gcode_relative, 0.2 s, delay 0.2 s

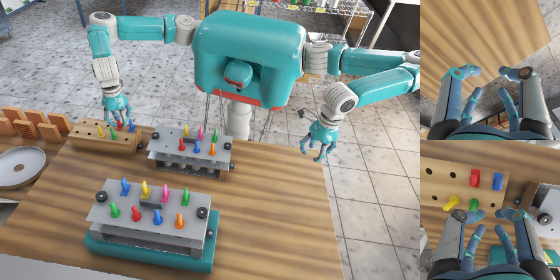R 475 -337 153, -1 2 -100, 40 92 2, 27, tips 0 -20 123, 21 0 123, 0 20 123, -20 0 123. L 369 340 183, 0 0 -100, -95 -33 0, 43, tips 0 28 123, 28 0 123, 0 -28 123, -29 0 123. Camera 1059 209 810, -67 -23 -70, -36 93 5

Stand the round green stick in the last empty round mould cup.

T1 G91 G1 X2.3 Y-7.1 Z-3.1 A-0.2 B0.0 C-1.5 S27.3
T2 G91 G1 X0.0 Y0.0 Z0.0 A0.0 B0.0 C0.0 S43.5
